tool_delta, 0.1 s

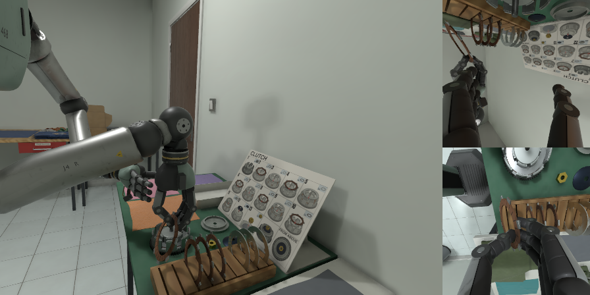R -95 285 501, 1 100 0, 88 -1 47, 0, tips 0 -8 144, 23 7 147, 0 7 146, -23 6 147. L -177 267 689, 95 11 -30, 30 0 95, 126, tips 0 76 145, 23 -74 146, 0 -74 146, -23 -74 147. Base. Camera 458, 1 19 98, 100 -7 0

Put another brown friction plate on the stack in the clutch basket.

R532500493497501500500t500510496i500494498m500497499r500494497 L500500500t500500500i500501500m500500500r500500500 B500500500
